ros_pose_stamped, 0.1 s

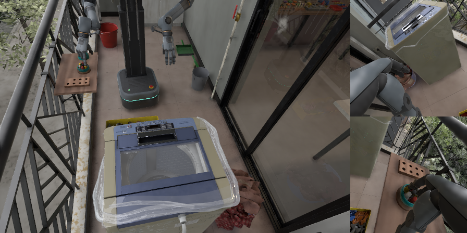R 444 -390 882, -5 5 -100, 86 -50 -7, 72, tips 16 -13 122, 29 107 123, 6 44 75, -13 40 66. L 618 117 947, 0 0 -100, -100 0 0, 96, tips 17 13 122, 29 -106 123, 6 -107 125, -18 -107 121. Base. Camera 1742 -236 1770, -58 25 -77, 29 95 9
right_pose: {position: {x: 0.4445, y: -0.3896, z: 0.8822}, orientation: {x: -0.866, y: -0.498, z: 0.012, w: 0.034}}
right_gripper: {position: 0.0720}
right_thumb: {thumb_x: 0.0165, thumb_y: -0.0132, thumb_z: 0.1217}
right_index: {index_x: 0.0291, index_y: 0.1068, index_z: 0.1232}
right_middle: {middle_x: 0.0056, middle_y: 0.0437, middle_z: 0.0751}
right_ring: {ring_x: -0.0131, ring_y: 0.0400, ring_z: 0.0662}
left_pose: {position: {x: 0.6180, y: 0.1173, z: 0.9469}, orientation: {x: -0.707, y: 0.707, z: -0.001, w: 0.000}}
left_gripper: {position: 0.0960}
left_thumb: {thumb_x: 0.0169, thumb_y: 0.0126, thumb_z: 0.1220}
left_index: {index_x: 0.0291, index_y: -0.1060, index_z: 0.1235}
left_middle: {middle_x: 0.0056, middle_y: -0.1069, middle_z: 0.1246}
left_ring: {ring_x: -0.0180, ring_y: -0.1070, ring_z: 0.1210}
base: {forward: 0.0000, left: 0.0000, turn_left: 0.000}

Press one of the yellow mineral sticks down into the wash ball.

right_pose: {position: {x: 0.4414, y: -0.3913, z: 0.8696}, orientation: {x: -0.867, y: -0.495, z: 0.029, w: 0.052}}
right_gripper: {position: 0.0712}
right_thumb: {thumb_x: 0.0166, thumb_y: -0.0134, thumb_z: 0.1219}
right_index: {index_x: 0.0286, index_y: 0.1045, index_z: 0.1238}
right_middle: {middle_x: 0.0056, middle_y: 0.0436, middle_z: 0.0754}
right_ring: {ring_x: -0.0133, ring_y: 0.0401, ring_z: 0.0655}
left_pose: {position: {x: 0.6200, y: 0.1159, z: 0.9459}, orientation: {x: -0.707, y: 0.707, z: 0.000, w: 0.000}}
